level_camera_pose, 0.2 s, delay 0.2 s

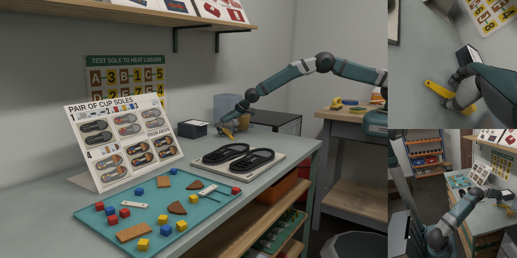R 176 406 1447, -1 99 16, -100 -1 -1, 42, tips 15 18 125, 24 75 125, 7 75 125. Base. Camera 422, 0 25 97, 100 0 0
R544602612499599516400499499042t500500500i500500500m500500500 B500500500

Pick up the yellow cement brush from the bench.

R545602612500599514400499501042i500501500m500501500
